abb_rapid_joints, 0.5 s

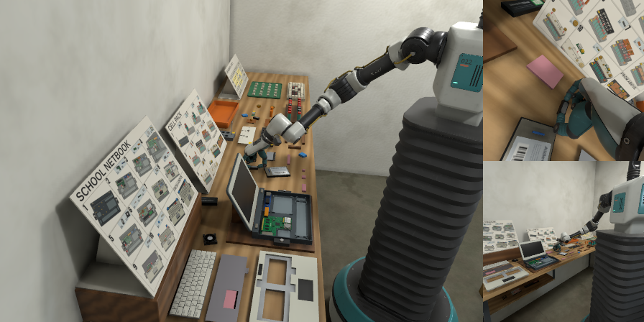R joints -16 49 74 21 -41 59, 304 -639 4, -3 4 -100, 62 -79 -5, 17, tips 17 24 107, 17 69 108, 7 43 64, -10 41 58, -21 41 52. Torso joints 450. Base. Camera 1413 114 810, -70 -52 -50, -61 79 3
MoveAbsJ [-15.5,48.9,73.7,21.5,-40.9,58.7], vmax, fine, tool0;
g_MoveTo 16.9;
Set_thumb [17.2,24.0,106.6];
Set_index [17.0,68.5,108.0];
Set_middle [6.6,43.3,64.3];
Set_ring [-9.7,40.5,58.0];
Set_little [-21.5,40.7,52.3];
Set_torso [450.0];
Set_base [0.0,0.0,0.0];

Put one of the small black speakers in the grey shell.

MoveAbsJ [-23.5,57.7,84.5,24.1,-44.7,68.5], vmax, fine, tool0;
g_MoveTo 2.4;
Set_thumb [18.0,34.9,102.6];
Set_index [18.6,57.4,103.0];
Set_middle [6.6,44.3,63.2];
Set_ring [-10.6,42.2,55.9];
Set_little [-21.6,42.0,50.3];
